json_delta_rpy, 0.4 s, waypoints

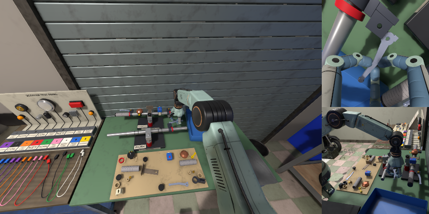R 631 68 109, -3 0 -100, 98 20 -3, 10, tips 0 -14 132, 11 7 132, -10 5 131. Base. Camera 59 208 739, 77 -2 -64, -3 -100 0

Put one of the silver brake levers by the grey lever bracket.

{"arm": {"position": {"x": -2.1, "y": 0.0, "z": 0.2}, "rotation": {"roll": 0.0, "pitch": -0.1, "yaw": 0.0}, "grip": 0.00, "thumb": {"thumb_x": 0.0, "thumb_y": 5.2, "thumb_z": -3.2}, "index": {"index_x": -1.2, "index_y": -4.1, "index_z": -1.8}, "middle": {"middle_x": 0.6, "middle_y": -3.4, "middle_z": -1.1}}, "base": {"forward": -0.1, "left": 0.0, "turn_left": 0.0}}
